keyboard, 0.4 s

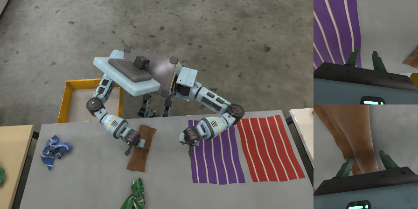R -184 1161 274, 0 100 1, -96 0 28, 78. L 139 1092 266, 1 100 1, -97 0 26, 40. Base. Camera 2000, -4 89 45, 100 5 0

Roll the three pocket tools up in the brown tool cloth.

R> d1 f17 s1
